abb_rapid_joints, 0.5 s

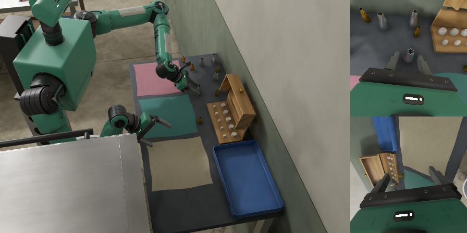R joints 21 14 -8 140 -156 109 -89, 528 -195 993, 68 24 -69, -60 -36 -71, 110. L joints 79 45 -99 119 25 -82 96, 635 205 889, 73 16 -67, 20 -98 -2, 51. Torso joints 609. Base. Camera 750 -1061 2126, -12 65 -75, 99 17 0
T_ROB_R: MoveAbsJ [20.9,14.1,-7.7,140.1,-155.7,108.7,-89.5], vmax, fine, tool0;
T_ROB_R: g_MoveTo 110.0;
T_ROB_L: MoveAbsJ [78.8,44.8,-99.1,118.7,24.9,-81.7,95.9], vmax, fine, tool0;
T_ROB_L: g_MoveTo 51.1;
Set_torso [609.5];
Set_base [0.0,0.0,0.0];

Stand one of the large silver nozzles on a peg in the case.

T_ROB_L: MoveAbsJ [78.0,44.6,-99.3,117.1,24.0,-80.4,95.7], vmax, fine, tool0;
Set_base [0.0,0.1,0.0];
